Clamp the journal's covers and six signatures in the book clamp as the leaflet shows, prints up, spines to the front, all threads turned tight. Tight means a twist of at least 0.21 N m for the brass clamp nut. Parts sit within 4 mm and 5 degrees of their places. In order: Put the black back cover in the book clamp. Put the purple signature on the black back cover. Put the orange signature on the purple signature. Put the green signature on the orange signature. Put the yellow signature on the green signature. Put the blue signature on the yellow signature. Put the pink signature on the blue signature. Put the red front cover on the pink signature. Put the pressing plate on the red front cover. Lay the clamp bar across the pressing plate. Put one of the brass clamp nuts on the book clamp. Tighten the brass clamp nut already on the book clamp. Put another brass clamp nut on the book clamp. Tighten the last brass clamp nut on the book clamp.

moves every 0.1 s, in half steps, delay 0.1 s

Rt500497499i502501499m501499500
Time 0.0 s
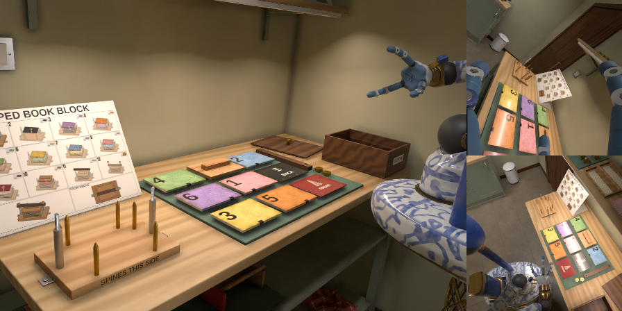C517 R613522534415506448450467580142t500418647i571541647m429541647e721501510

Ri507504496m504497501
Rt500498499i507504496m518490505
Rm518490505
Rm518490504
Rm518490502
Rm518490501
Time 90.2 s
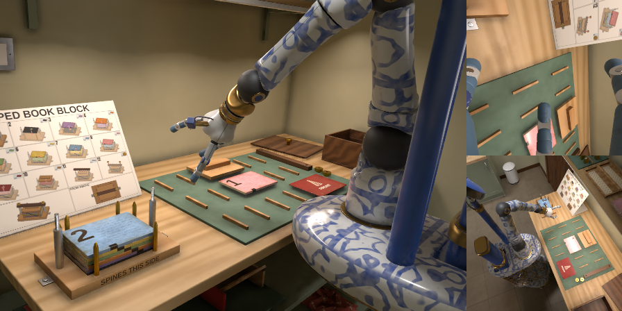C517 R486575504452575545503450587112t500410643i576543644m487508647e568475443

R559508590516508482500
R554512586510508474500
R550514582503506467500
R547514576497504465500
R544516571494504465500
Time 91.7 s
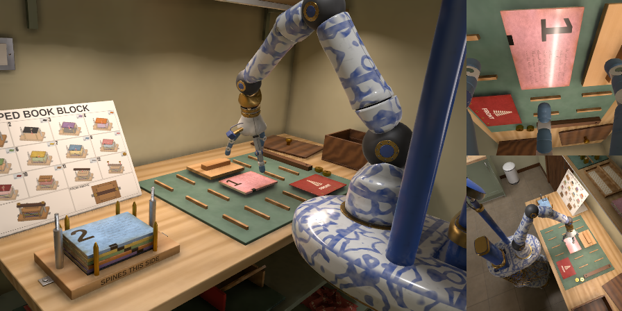C517 R527595563519595523473482595112t500410643i576543644m487508647e547486495

R514538521497500497500
R503522506
hold
hold
hold
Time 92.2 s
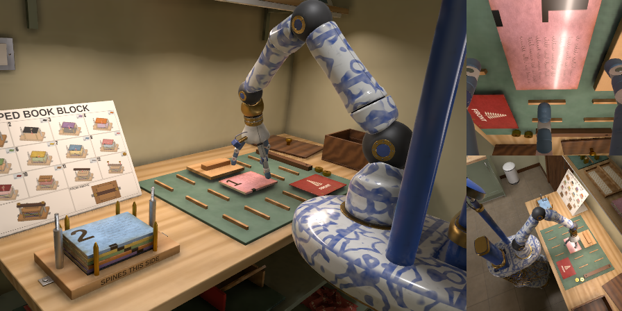C517 R530602567521596520473486595112t500410643i576543644m487508647e545490499

R500514500
R501528501
R500538503
R500540503501500501500
R500536500
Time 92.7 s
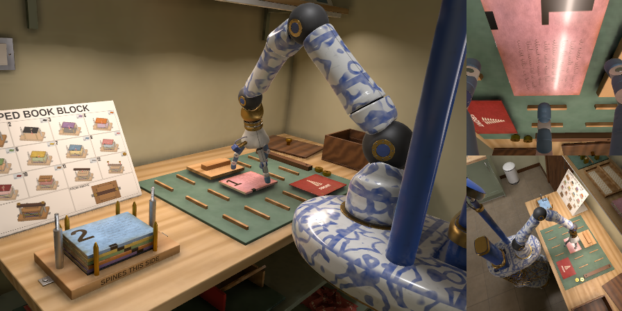C517 R529608568521596521473485595112t500410643i576543644m487508647e542493502

R501526499
R501514499
hold
hold
hold
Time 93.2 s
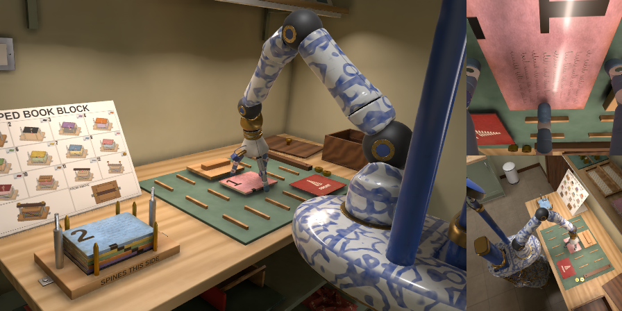C517 R530613568520596521473485595112t500410643i576543644m487508647e541495503

Rt500507502i496499501
hold
Rt500507502i496498501
Rt500507501i497498501
Rt500507501i496498501
Rt500508501i496498501
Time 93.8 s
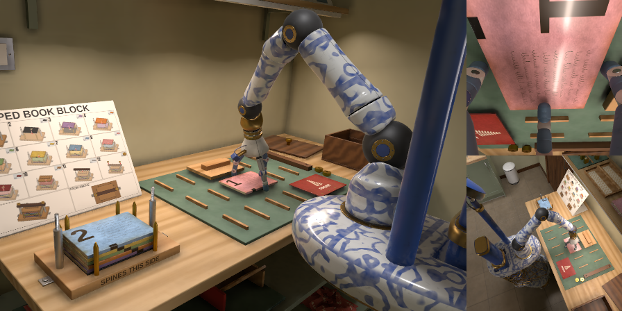C517 R530613568520596521473485595102t500420646i571541646m487508647e541495503

Rt500509501
Rt500509501i497498501
Rt500510501i496496501
Rt500511501i495494502
Rt500512501i494491503
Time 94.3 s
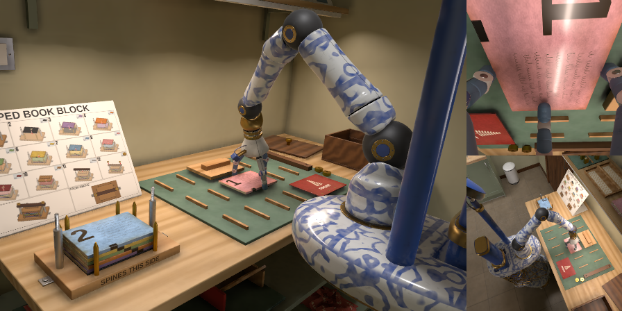C517 R530613568520596521473485595095t500430646i569542645m487508647e541495503

Rt500512501i494489503
R500496500t500510502i495489503
R500486500
R500472500
R500458500
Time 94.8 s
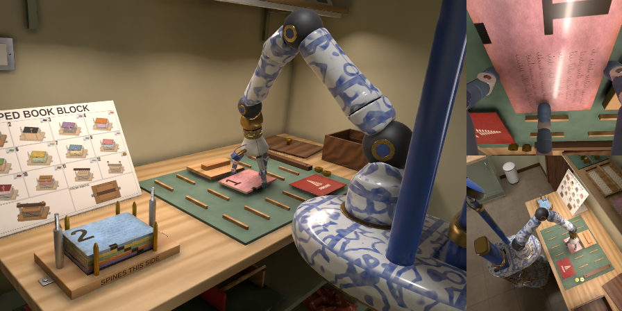C517 R530611568520596521473485595095t500433647i573542644m487508647e542493502

R500450500
R500456500
R500468500
R500482500
hold
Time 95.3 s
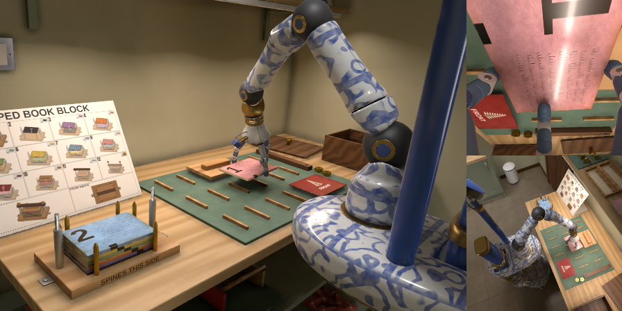C517 R530601568520596521473485595095t500433647i573542644m487508647e546489499

hold
hold
R487494482
R470488459
R455480434
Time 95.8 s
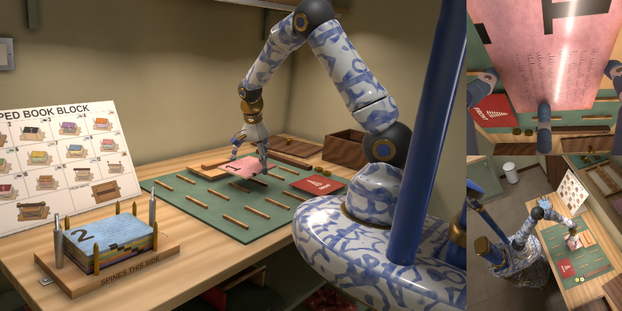C517 R526599564520596521473485595095t500433647i573542644m487508647e545488496

R446476420500502500500
R442474413
R440474412499502499500
R440474412
R439474410497502500500
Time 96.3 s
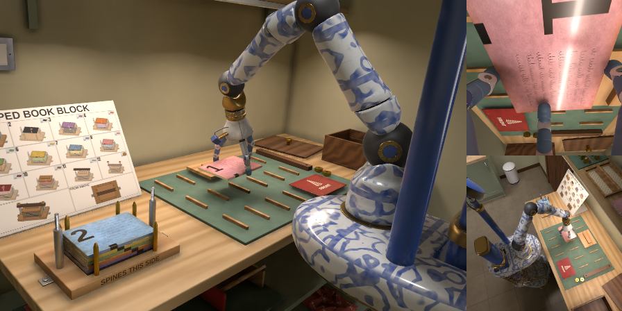C517 R511592541521596521474485595095t500433647i573542644m487508647e544484482

R440474412
R440474412499502501500
R440474412
R440474412
R440474412
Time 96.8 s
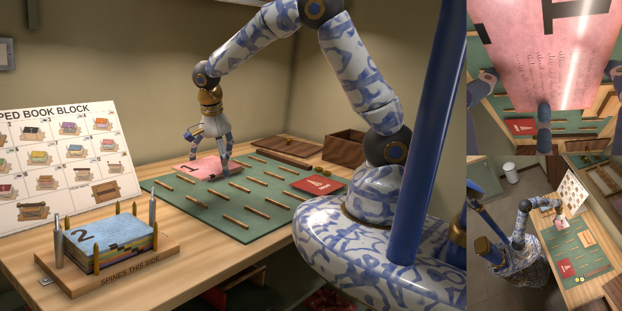C517 R495585517521596520475485596095t500433647i573542644m487508647e543483472

R439474410497502500500
R437476412
R437480412499502501500
R439482410
R440486409
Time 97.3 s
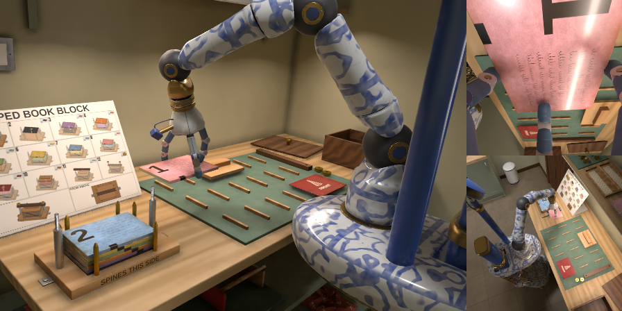C517 R478579493520596519477486596095t500433647i573542644m487508647e538487463

R439490410499502501500
R437492409
R437496409
R436498408499502501500
R436504410
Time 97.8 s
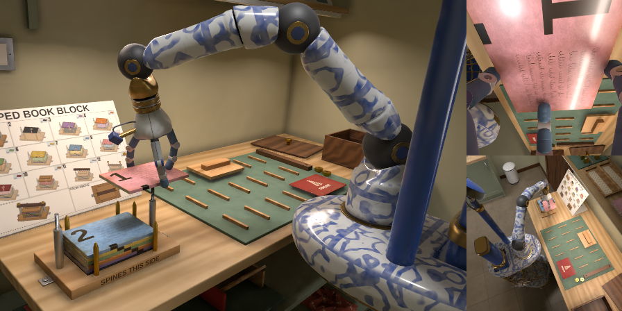C517 R461577468520596519478486597095t500433647i573542644m487508647e527498455

R440512415
R455534434
R469554454
R484558477
R494548492499502501500
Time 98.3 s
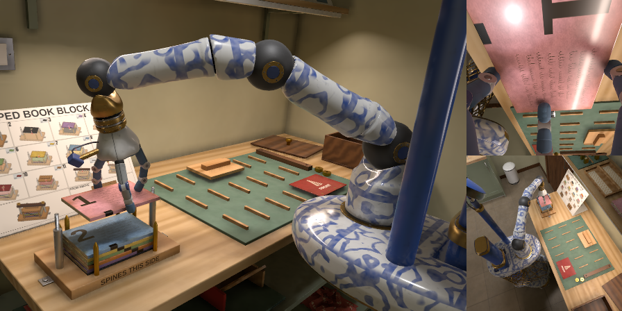C517 R450587452520596519478486597095t500433647i573542644m487508647e517515449

R500526500
hold
hold
hold
R499514499
